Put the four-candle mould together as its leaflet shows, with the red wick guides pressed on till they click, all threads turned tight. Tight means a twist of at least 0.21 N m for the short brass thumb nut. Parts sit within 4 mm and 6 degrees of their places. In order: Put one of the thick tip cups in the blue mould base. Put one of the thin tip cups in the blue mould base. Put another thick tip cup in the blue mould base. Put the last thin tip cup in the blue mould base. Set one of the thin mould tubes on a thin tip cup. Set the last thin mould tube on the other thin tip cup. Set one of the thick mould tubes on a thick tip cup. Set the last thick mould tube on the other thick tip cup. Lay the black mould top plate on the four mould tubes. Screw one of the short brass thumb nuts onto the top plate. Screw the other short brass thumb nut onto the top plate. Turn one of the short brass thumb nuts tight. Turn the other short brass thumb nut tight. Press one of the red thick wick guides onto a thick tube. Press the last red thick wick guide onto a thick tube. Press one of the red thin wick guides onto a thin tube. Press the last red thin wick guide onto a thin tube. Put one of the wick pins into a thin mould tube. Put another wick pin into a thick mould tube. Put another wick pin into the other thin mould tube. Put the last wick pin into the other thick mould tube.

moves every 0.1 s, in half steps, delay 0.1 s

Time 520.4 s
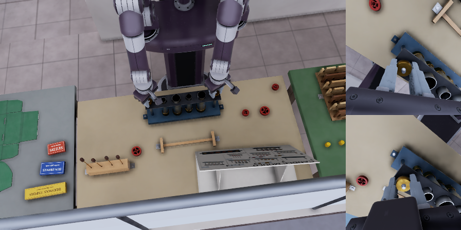C566 R455802398501600499570500571027e452683427 L525803407499600500412499453027e533682434

R498498501501584502500 L504498502499584498500
R498498501501540502500 L503498500499540498500
hold
hold
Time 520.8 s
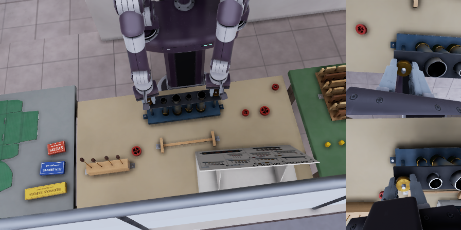C566 R455802398500600500595500530027e453683427 L526803407500600500400500500027e533682434

hold
R498498501500500500513 L503498500499500498513
hold
hold
hold
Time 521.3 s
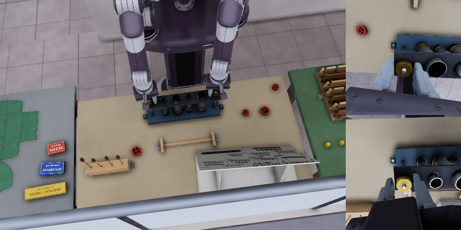C566 R455802398501600500596499529040e452683427 L526803407500600500400500500040e533682434

R500498503500474500500 L500500503498474501500
R501498504500430500500 L500498503498430501500
R500498503500400500500 L501498502500400500500
R501498502500392500500 L501498502500392500500
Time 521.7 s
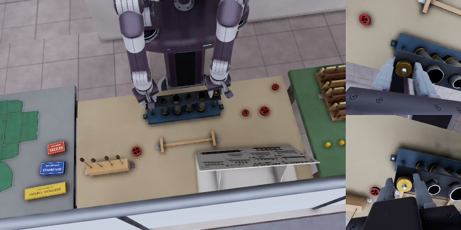C566 R455802398500600500580500560040e452683427 L526803407500600499406499466040e533682434

R501498502499390498500 L501500502500390500500
R501498502499388498500 L500498503500388500500
R500498503500390500500 L500498503500390500500
R500500503500390500500 L500498503500390500500
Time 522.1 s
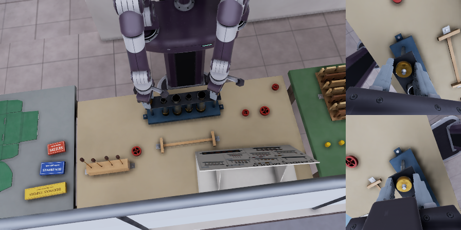C566 R455802398500600500509500600040e452683427 L526803407500600499461499408040e533682434

R501500502502390499500 L501500502500390500500
R501498502502390499500 L501498502500390500500
R501498502499390498500 L501498502500388500500
R500498503499390498500 L500498503500390500500
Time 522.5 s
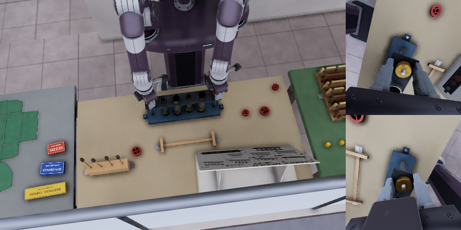C566 R455802398500600500425500566040e453683427 L526803407500600499552500415040e533682435

R500498503500390500500 L500498503500390500500
R500498503500390500500 L501498502500390500500
R501498502502390499500 L501500502500392500500
R501498502502390499500 L501500502498390501500
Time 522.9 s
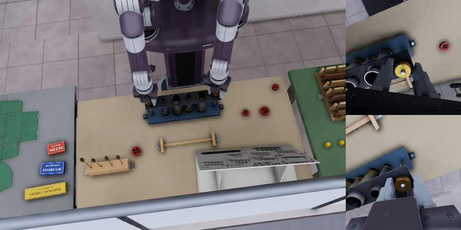C566 R455802398500600500400500500040e453683427 L526803407500600500595500470040e533682435

R501498502500388500500 L500498503497388500500
R500498503500388500500 L500498503500388500500
R500498503499390498500 L500498503500390500500
R500498503499390498500 L501500502500390500500
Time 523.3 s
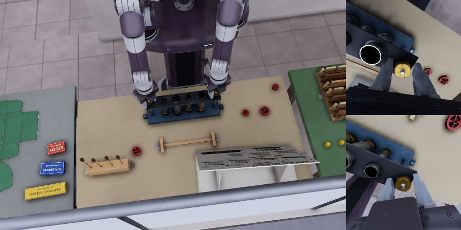C566 R455802398500600501434500425040e453683427 L526803407501600499586500551040e533682435

R501498502500390500500 L501500502498390501500
R501498502500390500500 L500498503498390501500
R501498502500392500500 L500498503500392500500e499498496
R500498503499390498500e498502501 L500498503500390500500
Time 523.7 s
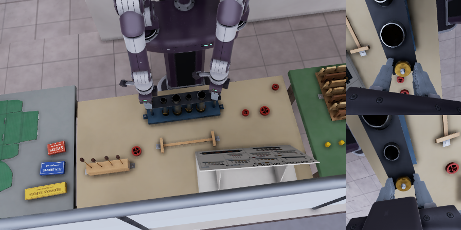C566 R455802398499600500510501401040e453683427 L526803407500600500520500598040e533683435

R498500501499390498500 L501498502500388500500e500500497
R500500503500390500500 L501498502500390500500
R501498502500416500500 L501498502497416500500
R501498502500458500500 L500500503497458500500
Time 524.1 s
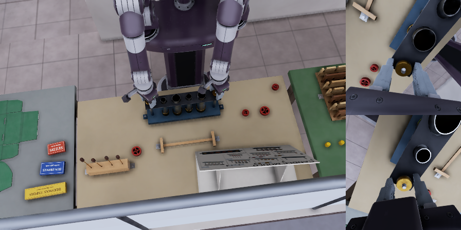C566 R455802398499600500579501439040e453682426 L526803407500600500443500582040e533682434

L500498503500490500500
hold
hold
R501498502500500500460 L501500502500500500460
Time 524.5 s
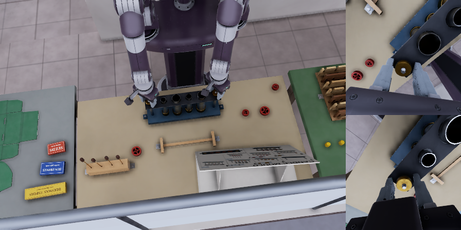C566 R455802398499600500585501447040e453682426 L526803407500600500435500576040e533682434

hold
hold
hold
R500498503500526500500 L500498503500526500500
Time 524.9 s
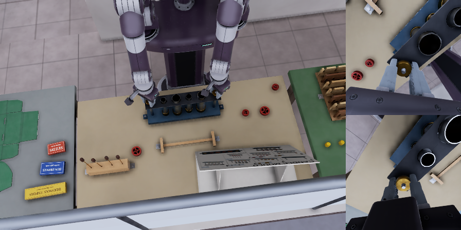C566 R455802398499600500585500447027e453682426 L526803407500600500435500576027e533682434

R500500503500570500500 L500498503500570500500
R500500503500600500500 L500498503500600500500
R500500503500610500500e500504503 L500498503500610500500
R500500503501610502500 L500498503500610500500
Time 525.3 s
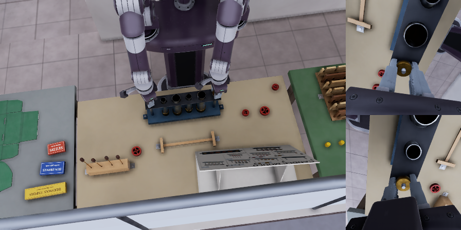C566 R455802398500600500545500411027e453682426 L526803407501600500483500599027e533682434

R500498503500612503500 L500498503500612500500
R500498503500610503500 L499498506500610500500
R500500503501610502500 L499498506500610500500
R501500502500610500500 L499498506500610500500
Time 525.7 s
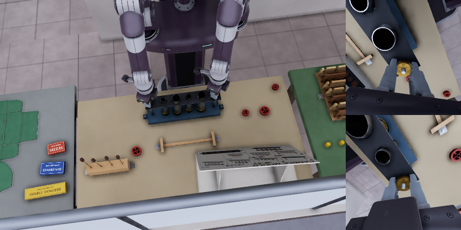C566 R455802398500600500464500407027e453683427 L526803407501600499562500578027e533682435

R500500500498610501500 L500498507502610499500
R500500500501610502500 L500498507502610499500
R500500500501610502500 L500498507502608499500
R498500501500610503500 L502498506502610499500
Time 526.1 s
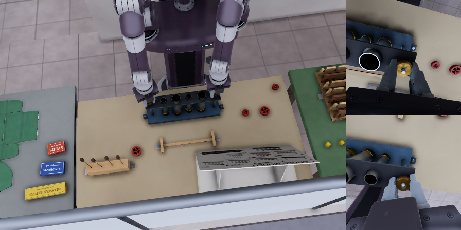C566 R455802398500600501407500464027e453683427 L526803407500600499600500506027e533682435

R498500501500610503500 L503498508502610499500
R497500500500610503500 L503498508502610499500e499498496
R497500500500610503500e500502503 L503498508502610499500e501498494
R497500500500610503500 L505498506500610497500e500500497
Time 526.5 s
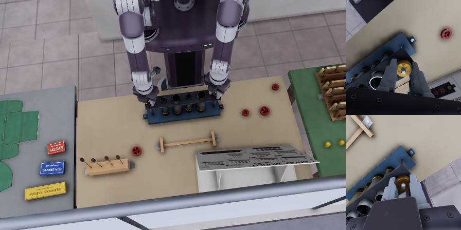C566 R455802398501600501411501545027e453683427 L525803407499600499572500430027e533682434

R497500500500610503500 L505498506500610497500e503500500
R496498501501610504500 L505498506500610497500e503500500
R496498501501610504500 L506498505499610498500e503500500
R496500501501610504500 L506498505499610498500e503500500
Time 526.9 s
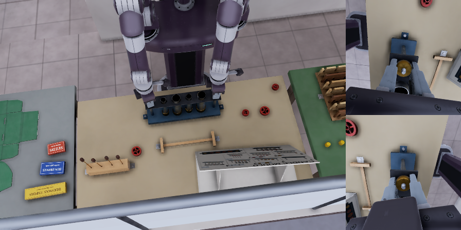C566 R455802398501600500473500596027e452683427 L525803407499600499497499400027e533682434

R497500502501612502500 L505498504499610498500e502500499
R497500502501610502500 L505498504499610498500
R497500502501610502500 L505498504499612498500
R497500502501610502500 L504498502499610498500
